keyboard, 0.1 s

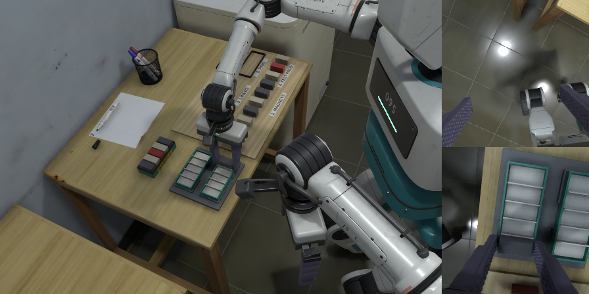R -85 988 717, 0 100 0, -89 0 46, 54. L 64 736 340, 0 100 0, -13 0 99, 128. Base. Camera 1036, -8 79 61, 99 10 0

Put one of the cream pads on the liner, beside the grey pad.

R> r6 z7
